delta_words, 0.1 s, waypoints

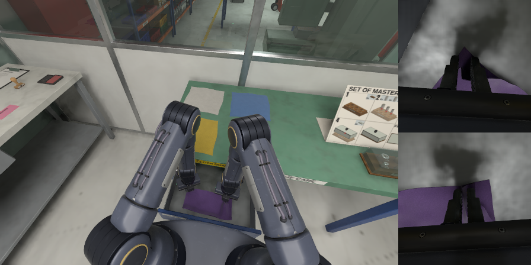R 133 879 293, 0 100 -1, 95 0 -31, 7. L -54 878 340, -1 100 0, 94 1 34, 17. Base. Head 10 50. Camera 1587, 0 77 64, 100 0 0

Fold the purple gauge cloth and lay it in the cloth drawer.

R left 1 up 1 away 1 tipaway 0 open 43 L right 0 tipright 1 open 9 B500500500 E499501
